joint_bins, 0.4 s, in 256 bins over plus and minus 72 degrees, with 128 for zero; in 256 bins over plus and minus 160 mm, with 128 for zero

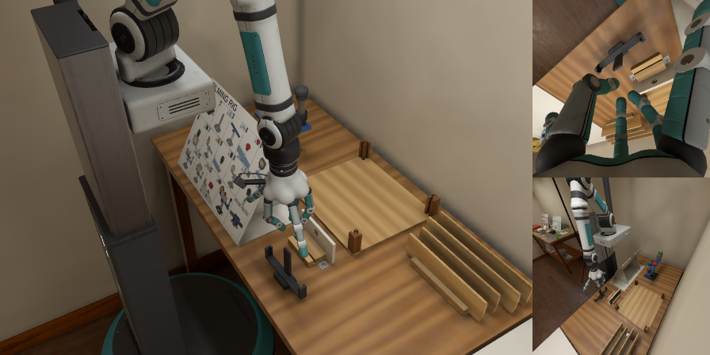R joints 67 35 133 3 7 -72, 211 -347 190, 4 -7 -100, 100 4 4, 21, tips 0 -19 147, 112 -36 130, 11 15 147, -11 15 147, -113 -36 129. Torso joints 876. Base. Camera -225 -1072 1024, 36 68 -64, 87 -49 -4

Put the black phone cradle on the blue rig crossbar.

131 132 125 132 128 120 35 128 128 128 128 128 128 128 128 128 128 128 128 128 128 128 128 128 128 128
